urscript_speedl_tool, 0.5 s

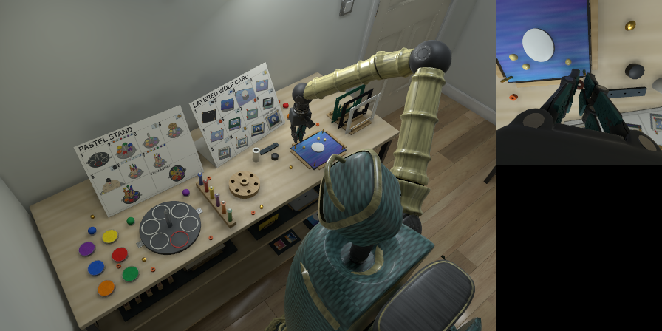R 218 1187 1193, 0 100 0, -97 0 -24, 11. Base. Camera 1257, 0 76 65, 100 0 0

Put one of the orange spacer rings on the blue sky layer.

speedl(in_tool([0.021, 0.009, 0.016, 0.00, 0.01, 0.01]), a=5)
rq_move(235)
set_base([0.000, 0.000, 0.000])
